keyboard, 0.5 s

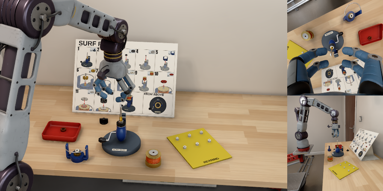R -92 744 1277, 0 100 1, -91 -1 42, 33, tips 18 -25 130, 18 24 131, -18 24 131, -18 -24 130. Camera 952, 1 50 87, 100 -1 0

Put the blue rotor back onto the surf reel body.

> a91 f42 s50 q11 z38 thumb 0 -16 16 index 0 18 16 middle 0 17 16 ring 0 -16 16
